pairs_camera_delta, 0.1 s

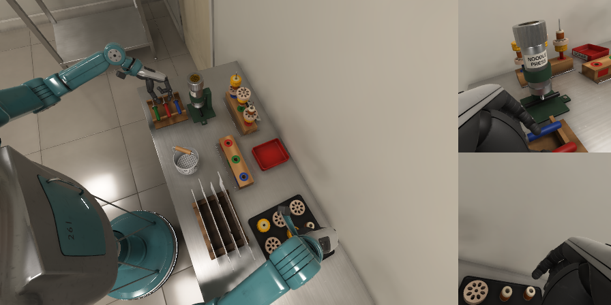R 211 210 604, -5 15 99, 100 0 5, 37, tips 15 11 124, 15 82 125, 6 44 74. L -261 -212 899, 15 78 61, -93 32 -20, 14, tips 15 -27 124, 15 -67 125, 6 -43 74. Base. Camera 822, 5 -41 -91

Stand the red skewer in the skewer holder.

R: position x=+0 y=+0 z=+0 grip=+1 thumb thumb_x=+0 thumb_y=+0 thumb_z=+0 index index_x=+0 index_y=+0 index_z=+0 middle middle_x=+0 middle_y=+0 middle_z=+0 | L: position x=+0 y=+2 z=+3 rotation rx=+0.1 ry=+0.0 rz=+0.0 grip=+1 thumb thumb_x=-1 thumb_y=+0 thumb_z=+1 index index_x=+0 index_y=+0 index_z=+0 middle middle_x=+0 middle_y=+0 middle_z=+1 | base forward=+0 left=+0 turn_left=+0.0
